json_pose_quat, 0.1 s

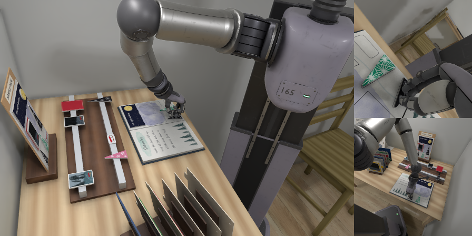R 1 -343 34, 0 0 -100, -68 73 0, 4, tips 13 31 105, 20 48 105, 5 48 105, -8 34 55. Base. Camera 764 -127 623, -77 -20 -61, -33 94 11
{"arm": {"position": [0.001, -0.343, 0.034], "rotation": [0.002, -0.367, 0.930, -0.001], "gripper": 0.004, "thumb": [0.013, 0.031, 0.105], "index": [0.020, 0.048, 0.105], "middle": [0.005, 0.048, 0.105], "ring": [-0.008, 0.034, 0.055]}, "base": [0.000, 0.000, 0.000]}

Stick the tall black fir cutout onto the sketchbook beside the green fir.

{"arm": {"position": [0.000, -0.347, 0.044], "gripper": 0.009, "thumb": [0.013, 0.027, 0.105], "index": [0.020, 0.052, 0.105], "middle": [0.005, 0.052, 0.105]}}
